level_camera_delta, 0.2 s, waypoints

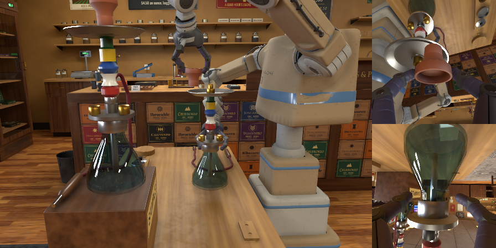R 95 331 1036, -14 46 -88, 99 0 -16, 68, tips 0 -43 146, 0 42 146. L 25 28 925, 15 83 54, -95 -3 30, 50, tips 0 32 145, 0 -34 146. Base. Camera 462, 0 22 97, 100 1 0

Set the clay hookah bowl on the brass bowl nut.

R500500500500500500499t500500500 L544481538500516497485t500462484i500554471 B500500500
